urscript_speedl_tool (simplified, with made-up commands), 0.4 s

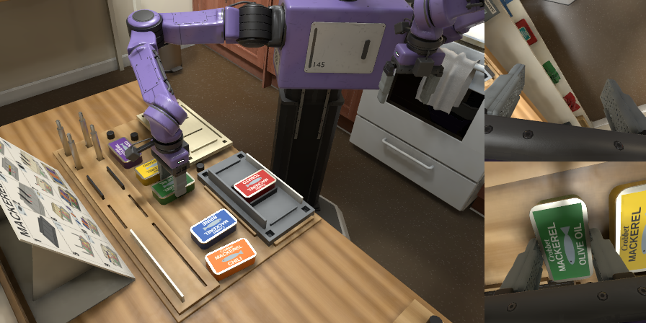R -146 718 712, 0 100 0, -65 0 76, 58. L 403 499 805, 0 100 0, 100 0 4, 94. Base. Camera 757, 3 67 74, 100 -4 0

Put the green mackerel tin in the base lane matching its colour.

right: speedl(in_tool([-0.029, -0.038, -0.111, 0.00, 0.00, 0.00]), a=5)
right: rq_move(112)
left: speedl(in_tool([0.000, 0.000, 0.000, 0.00, 0.00, 0.00]), a=5)
left: rq_move(0)
set_base([0.000, 0.000, 0.000])
